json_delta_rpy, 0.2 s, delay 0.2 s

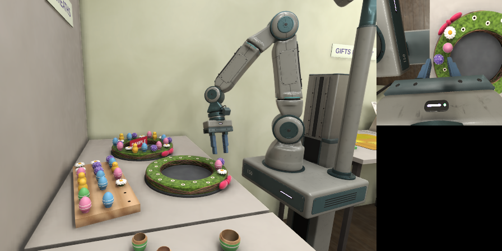R 320 -75 98, 0 31 -95, 100 2 1, 40. Base. Camera 753 641 358, -37 -91 -19, -93 37 3

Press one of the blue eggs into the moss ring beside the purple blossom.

{"arm": {"position": {"x": 22.6, "y": -8.0, "z": -0.5}, "rotation": {"roll": 0.0, "pitch": 0.1, "yaw": -8.1}}}
